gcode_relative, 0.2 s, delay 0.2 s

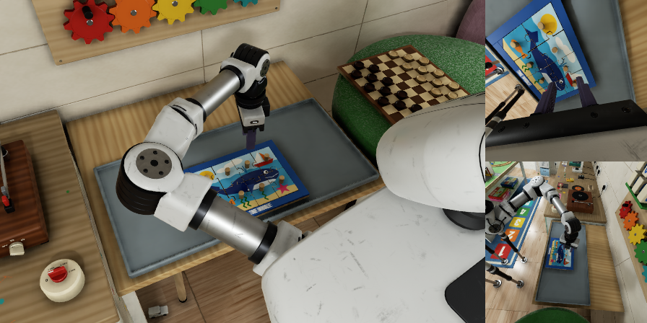R 692 -109 856, -1 0 -100, 92 -39 -1, 39. Base. Camera 94 321 1635, 53 -37 -76, -55 -83 2

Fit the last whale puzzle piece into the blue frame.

G91 G1 X4.2 Y26.8 Z17.2 A-0.1 B-0.1 C0.0 S107.9
